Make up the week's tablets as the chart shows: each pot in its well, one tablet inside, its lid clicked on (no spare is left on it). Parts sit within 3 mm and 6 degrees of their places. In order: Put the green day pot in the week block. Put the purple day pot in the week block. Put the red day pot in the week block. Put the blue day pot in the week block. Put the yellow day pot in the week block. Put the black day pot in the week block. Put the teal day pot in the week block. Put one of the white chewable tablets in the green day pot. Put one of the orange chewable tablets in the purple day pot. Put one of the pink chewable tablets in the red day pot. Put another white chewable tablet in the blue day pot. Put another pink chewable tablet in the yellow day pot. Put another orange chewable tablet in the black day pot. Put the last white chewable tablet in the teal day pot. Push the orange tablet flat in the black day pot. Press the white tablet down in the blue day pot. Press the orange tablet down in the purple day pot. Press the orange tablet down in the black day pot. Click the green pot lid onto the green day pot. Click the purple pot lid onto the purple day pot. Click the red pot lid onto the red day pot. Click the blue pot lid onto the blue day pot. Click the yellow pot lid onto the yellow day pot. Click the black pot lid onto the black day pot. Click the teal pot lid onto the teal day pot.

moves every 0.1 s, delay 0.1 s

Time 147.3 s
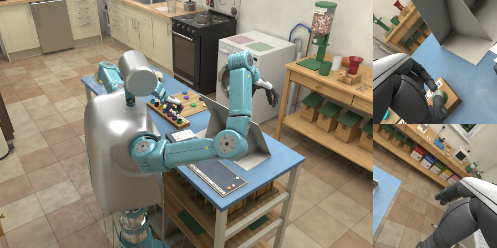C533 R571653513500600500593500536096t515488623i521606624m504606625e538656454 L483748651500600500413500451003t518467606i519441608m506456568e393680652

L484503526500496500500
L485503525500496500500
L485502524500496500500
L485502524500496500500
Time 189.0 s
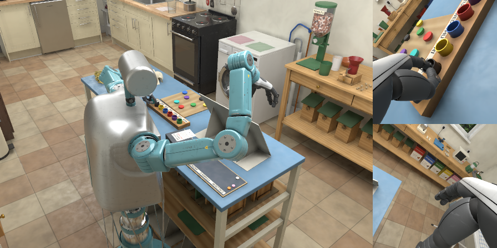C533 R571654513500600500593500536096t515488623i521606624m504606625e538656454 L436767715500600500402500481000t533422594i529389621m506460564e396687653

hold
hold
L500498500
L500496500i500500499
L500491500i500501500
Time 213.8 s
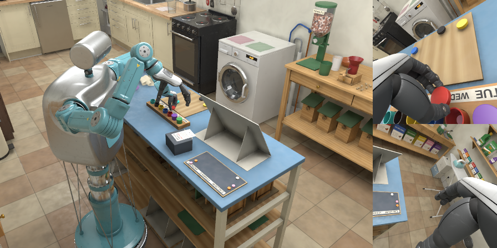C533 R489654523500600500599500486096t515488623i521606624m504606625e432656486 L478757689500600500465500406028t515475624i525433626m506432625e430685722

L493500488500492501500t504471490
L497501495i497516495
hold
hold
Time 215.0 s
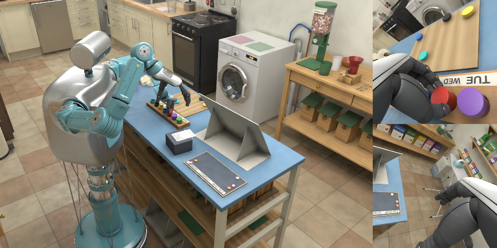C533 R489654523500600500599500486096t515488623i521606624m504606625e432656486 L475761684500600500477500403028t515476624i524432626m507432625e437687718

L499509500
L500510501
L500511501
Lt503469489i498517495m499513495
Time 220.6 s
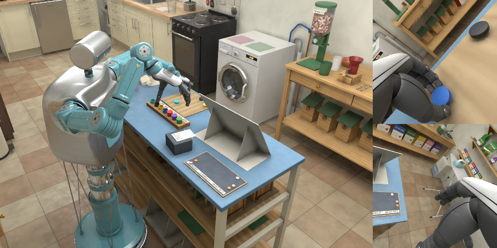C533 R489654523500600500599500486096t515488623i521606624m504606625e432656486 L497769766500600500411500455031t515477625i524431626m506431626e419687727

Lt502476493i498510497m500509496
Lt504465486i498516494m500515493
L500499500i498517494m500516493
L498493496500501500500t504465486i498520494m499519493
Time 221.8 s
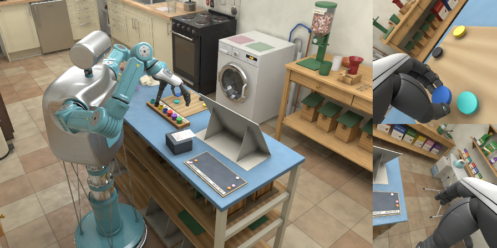C533 R489654523500600500599500486096t515488623i521606624m504606625e432656486 L485759736500600500404500472028t515475624i524432625m507432625e396683730

L476496447499509501500t502474491i498514496e477502499
L477496446499510501500e481503498
L477497447499510500500e485502498
L478498449499509501500t503472490i498515495m500514494e489501499
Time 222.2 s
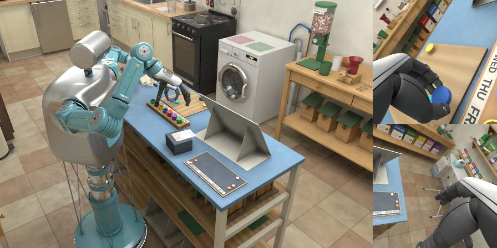C533 R489654523500600500599500486096t515488623i521606624m504606625e432656486 L475757714501600500401501485028t515475624i524431625m506432625e386684730

L480497453499508501500t503470490i497516495
L485499465500506501500
L490501478500504500500
L495501489499503500500
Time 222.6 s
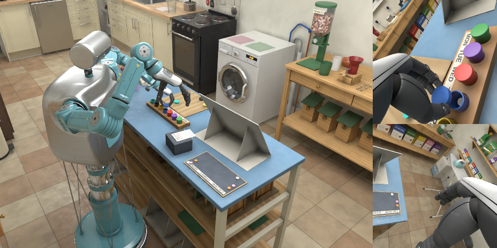C533 R489654523500600500599500486096t515488623i521606624m504606625e432656486 L468756696500600500400500495028t515475624i524432625m506433625e383684729

hold
hold
hold
hold
hold
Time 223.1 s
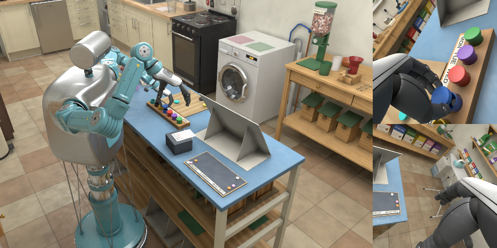C533 R489654523500600500599500486096t515488623i521606624m504606625e432656486 L467756694500600499400500497028t515475624i524432625m506433625e383684729

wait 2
L500504500
L500508499
L500509499
L500508500
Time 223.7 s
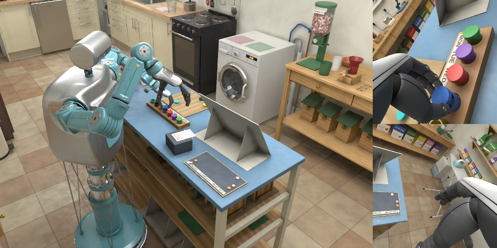C533 R489654523500600500599500486096t515488623i521606624m504606625e432656486 L467758694500600499400500497028t515475624i524432625m506433625e384684729

L500508500
L500508500
L500508500
L499509500
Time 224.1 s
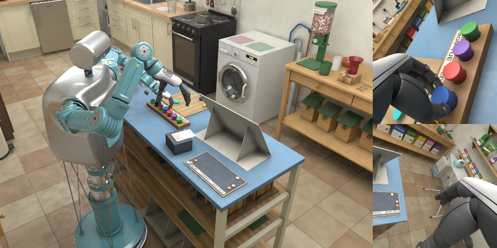C533 R489653523500600500599500486096t515488623i521606624m504606625e432656486 L467761694501600499400501497028t515475624i524432625m506433625e385685729

L499510501t503468489m500514495
L499510501t503467488i498516495
Lt504466487m500515494
Li498517495
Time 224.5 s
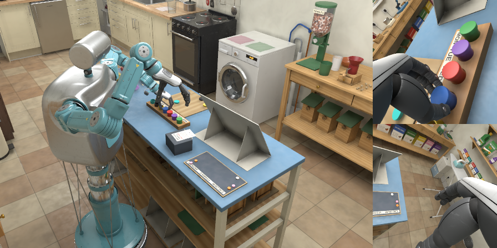C533 R488653522500600500599500486096t515488623i521606624m504606625e432656486 L467761694501600500400501497028t515476624i524432625m506433625e386685729

Lt504465487m500516494
Lt504464486
L499508501t503472491i498513497m499512496
L499504501t501490498i499504499m500504499
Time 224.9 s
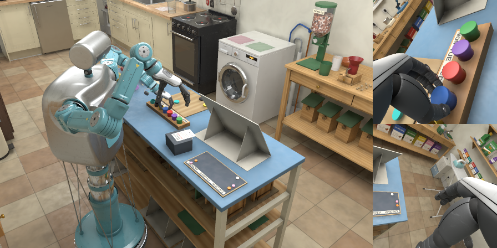C533 R489654522500600500599500486096t515488623i521606624m504606625e432656486 L467761694501600500400501497028t515476624i524432625m506433624e386685729

L499500501t500501500i500499500m500499500
L499499501t500502500i500499500
Lt500502500i500499500m500499500
Lt500502500i500498500m500498500
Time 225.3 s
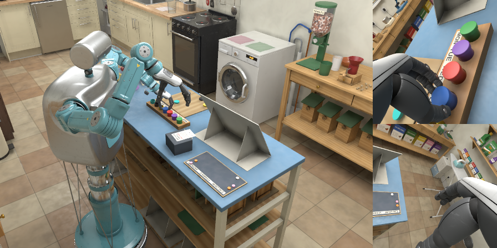C533 R489654523500600500599500486096t515488623i521606624m504606625e432656486 L467761694500600499400500497032t515478624i524430625m506431625e385685729

Lt500505500i500494500m500494500
Lt500506500i499492500m500491500
L500498500i499495500m500494500
L501491501t501502500
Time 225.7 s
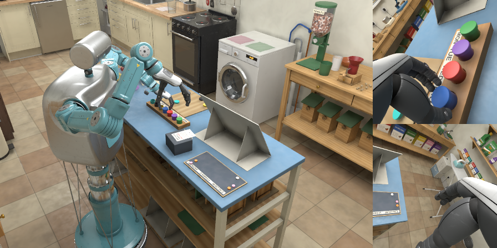C533 R489653523500600500599500486096t515488623i521606624m504606625e432656486 L467761694500600499400500497044t514483624i524424625m506424625e385684729

L505484502e497501499
L518479506500499500500
L531478512t500499500
L541486516500498500500
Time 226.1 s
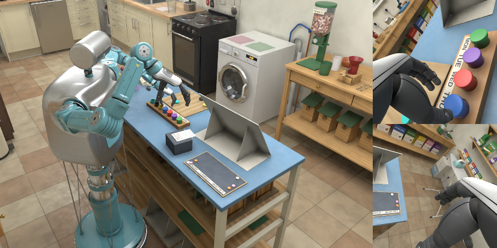C533 R489653523500600500599500486096t515488623i521606624m504606625e432656486 L472754696500600500400500496046t515484624i523423625m506423625e385684729

L547495518
L549499519501498500500
L548500519501498500500
L548500519500498499500
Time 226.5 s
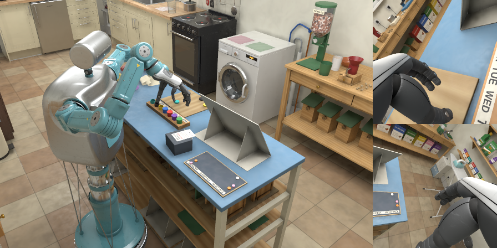C533 R489654523500600500599500486096t515488623i521606624m504606625e432656486 L492751704499600500400499494045t515484624i523423625m506423625e401683730

L548500519500498499500
L549500519
L549500519501498500500
L548502519
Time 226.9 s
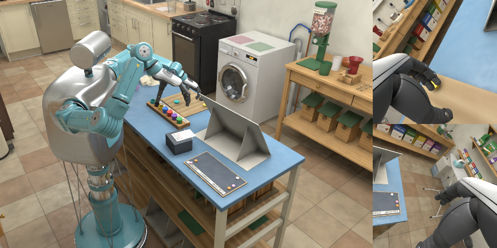C533 R489653523500600500599500486096t515488623i521606624m504606625e432656486 L513751713499600499400499491045t515483624i523423625m506423625e418683727

L546506519501498499500e542501480
L539517516501498499500e538505478
L530526513501498499500e532512478
L516527508e521513484
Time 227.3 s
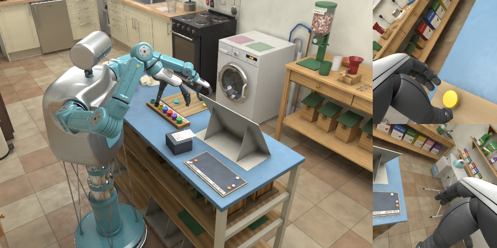C533 R489654523500600500599500486096t515488623i521606624m504606625e432656486 L531756720499600499401499489045t515483624i523423625m506423625e436684719

L506521504e510509491
L501512501e504504496
hold
hold
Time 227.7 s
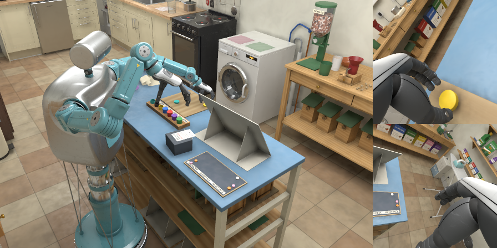C533 R489653523500600500599500486096t515488623i521606624m504606625e432656486 L533763721500600500401500488045t515483624i523423625m506423625e443688714

hold
L499506500
L498511500
L498513500
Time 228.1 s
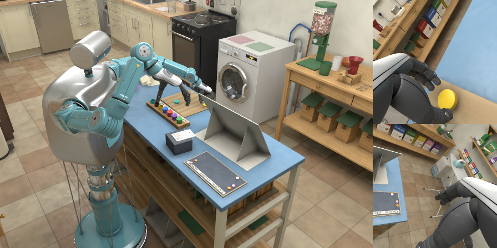C533 R489654523500600500599500486096t515488623i521606624m504606625e432656486 L533765721500600500401500488045t515483624i523423625m506423625e443689714

L500511500t500497500i500502500m500502500
L500508500t500492500i500508500m500508500
L500504500t500488500i500512500m500511500
Lt500489500i500511500m500511500
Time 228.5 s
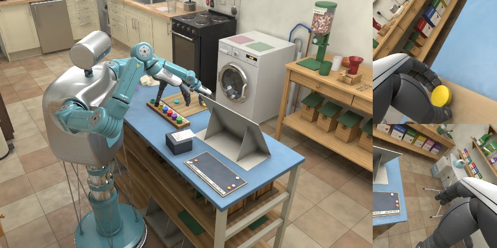C533 R489654523500600500599500486096t515488623i521606624m504606625e432656486 L533769721500600500401500488036t515479624i524428625m506428625e444691713

Lt501492498i500503499m500502499
Lt502478493i499508497m500506496
Lt504466487i498514495m499512494
L499499500i498517495m499514494
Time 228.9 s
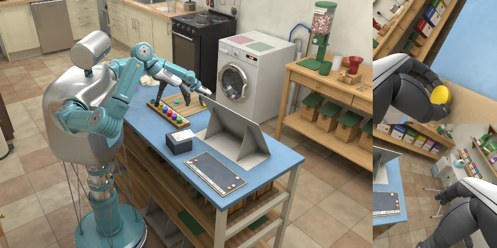C533 R489654523500600500599500486096t515488623i521606624m504606625e432656486 L533769721500600500401500488029t515474624i524430625m506430624e444691713

L495493499t504467487i497520494m499517494
L489487498
L475484495500501500500
L460484492499502500500
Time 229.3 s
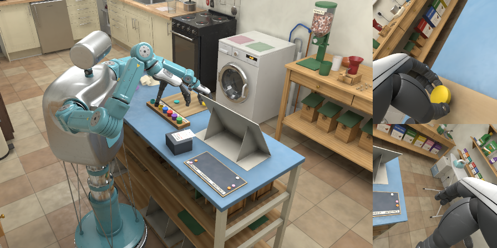C533 R489654523500600500599500486096t515488623i521606624m504606625e432656486 L529765720500600500401500488028t515474624i524430625m505431624e441689716

L451486490499502500500
L447489489
L446492488500502500500
L446493488
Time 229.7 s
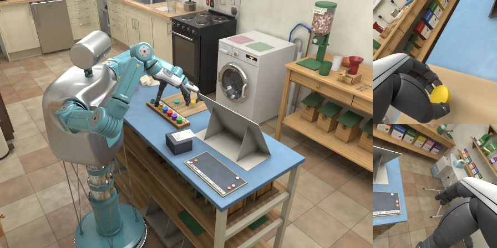C533 R489654523500600500599500486096t515488623i521606624m504606625e432656486 L509760716501600500400501490028t515474624i524430625m505431624e421684726

L445495489499502501500
L445496489499502501500e448500506
L445496489500502501500e448501502
L446496488500502501500e449500498
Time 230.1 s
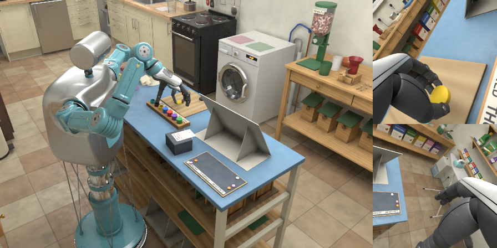C533 R489654523500600500599500486096t515488623i521606624m504606625e432656486 L485758710501600500400501493028t515474624i524430625m505431624e399683730

L448496489499502501500e448497495
L450498490499502501500
L462500492
L476501495500501501500
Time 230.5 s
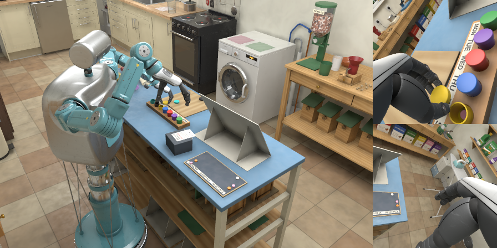C533 R489653523500600500599500486096t515488623i521606624m504606625e431656486 L464756706501600500400501496028t515474624i524430625m505431624e377682728

L489501497
hold
L499500500
hold
hold
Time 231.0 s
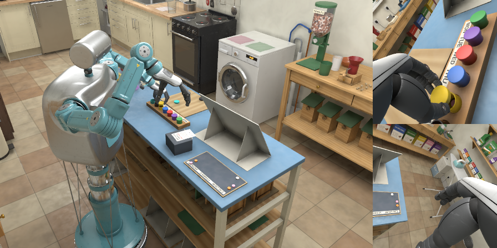C533 R489654523500600500599500486096t515488623i521606624m504606625e431656486 L459756705500600500400500496028t515474624i524430625m505431624e371681726

L499504500
L498507500t503467487m501516494
L499508500
L500508500
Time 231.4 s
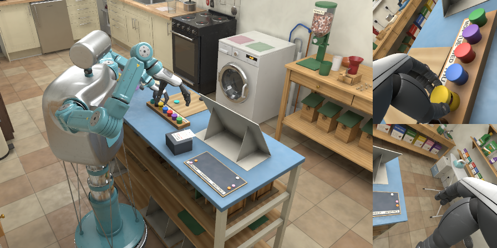C533 R489654523500600500599500486096t515488623i521606624m504606625e431656486 L459758705500600500400500497028t515474624i524430625m506431625e371682726

L500508500
L500508500
L500508500
L499509500
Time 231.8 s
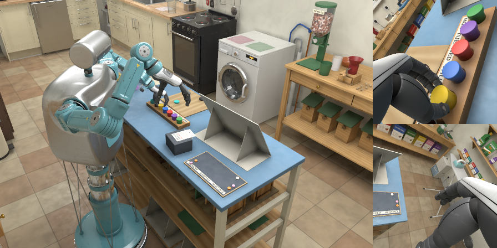C533 R489653523500600500599500486096t515488623i521606624m504606625e431656486 L459761704500600500400500497028t515474624i524430625m507431625e372683726

L499510501
L499510501i498517495
hold
hold
L499504501t503473491i498513497m499512496
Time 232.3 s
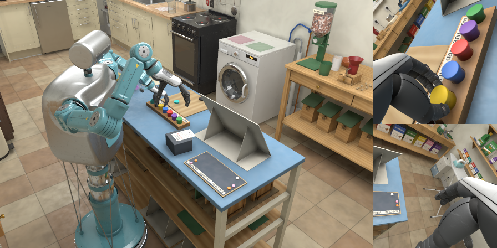C533 R489654522500600500599500486096t515488623i521606624m504606625e431656486 L459761704501600500400501497028t514475624i524431625m507431624e373683727

L499500501t501491498i499505499m500504499
L499500501t500501500i500499500m500499500
L499500501t500501500i500499500
Lt500502500i500498500m500499500
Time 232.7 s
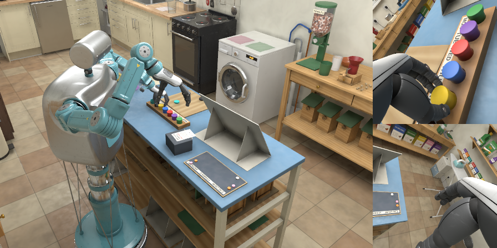C533 R489654523500600500599500486096t515488623i521606624m504606625e432656486 L459761704500600500400500497032t514476624i524429625m506430625e373682726

Lt500502500i500498500m500498500
L500500500t500507500i500495500m500494500
L500498500t501508500i500493500m500491500
L503491501t501505500i500495500m500495500e498500499
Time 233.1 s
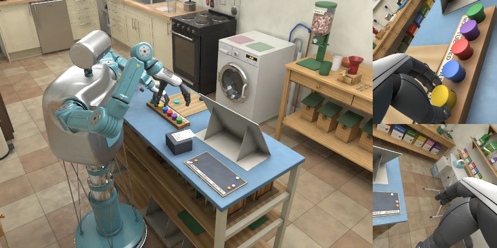C533 R489653523500600500599500486096t515488623i521606624m504606625e431656486 L459761705500600500400500496040t514481624i524425625m506425625e372682726

L508484504500499500500i500499500m500499500
L521480511500496500500
L533481518500492500500
L542487523500491500500
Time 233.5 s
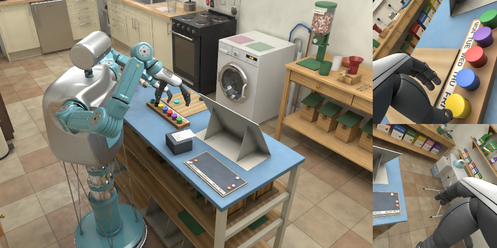C533 R489653523500600500599500486096t515488623i521606624m504606625e432656486 L465754708500600500400500492046t515484624i524423625m506422625e374682727

L546492525500490500500
L548496525500489500500
L548499526500489499500
L547500526501490499500
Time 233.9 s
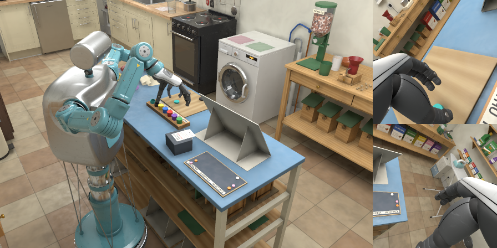C533 R489654523500600500599500486096t515488623i521606624m504606625e432656486 L484751719499600499403499477046t515484624i524423625m506423625e390682730

L547500526501490500500
L547500526501489500500
L548501526501489499500
L547504526501490499500
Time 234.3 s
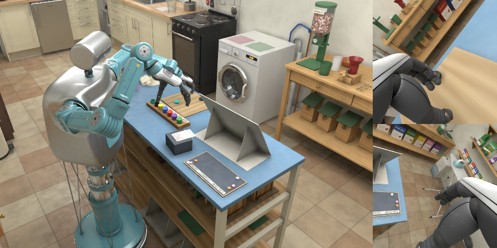C533 R489654523500600500599500486096t515488623i521606624m504606625e432656486 L505751730499600499407499462046t515484624i524423625m506423625e410683729

L546509526501490499500e550501482
L541517523501491499500
L534523519501492499500
L520525513
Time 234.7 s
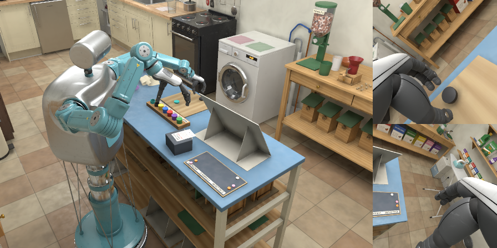C533 R489653523500600500599500486096t515488623i521606624m504606625e431656486 L523756740500600499413499450046t515484624i524423625m506423625e431684722

L509520507502498500500
L502512504
hold
hold
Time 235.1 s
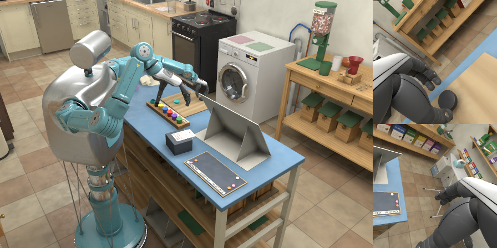C533 R489653523500600500599500486096t515488623i521606624m504606625e432656486 L527763743500600500415500447046t515484624i524423625m506423625e440689716

L500500500
L500501500
L500506500
L500511500
